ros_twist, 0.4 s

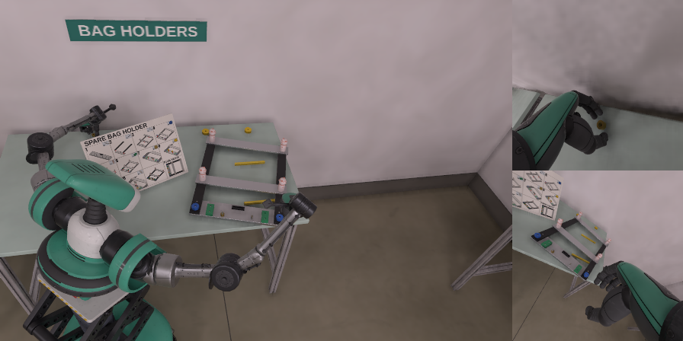R 475 -522 355, 0 1 -100, 83 56 1, 45, tips 15 17 124, 21 76 125, 4 76 125, -13 77 122, -28 79 109. L 563 637 15, 0 1 -100, 1 -100 -1, 34, tips 14 -23 124, 23 -72 125, 7 -72 125, -10 -40 66, -22 -39 59. Base. Camera -315 -786 1401, 62 32 -72, 55 -83 11

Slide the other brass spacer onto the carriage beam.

right_twist: {linear: {x: 0.000, y: 0.000, z: 0.000}, angular: {x: 0.00, y: 0.00, z: 0.00}}
right_gripper: {position: 0.045}
right_thumb: {thumb_x: 0.000, thumb_y: 0.000, thumb_z: 0.000}
right_index: {index_x: 0.000, index_y: 0.000, index_z: 0.000}
right_middle: {middle_x: 0.000, middle_y: 0.000, middle_z: 0.000}
right_ring: {ring_x: 0.000, ring_y: 0.000, ring_z: 0.000}
right_little: {little_x: 0.000, little_y: 0.000, little_z: 0.000}
left_twist: {linear: {x: 0.000, y: 0.000, z: 0.000}, angular: {x: 0.00, y: 0.00, z: 0.00}}
left_gripper: {position: 0.010}
left_thumb: {thumb_x: 0.001, thumb_y: -0.030, thumb_z: 0.000}
left_index: {index_x: 0.000, index_y: 0.030, index_z: 0.000}
left_middle: {middle_x: 0.000, middle_y: 0.029, middle_z: 0.000}
left_ring: {ring_x: 0.000, ring_y: 0.000, ring_z: 0.000}
left_little: {little_x: 0.000, little_y: 0.000, little_z: 0.000}
cmd_vel: {linear: {x: 0.000, y: 0.000}, angular: {z: 0.000}}
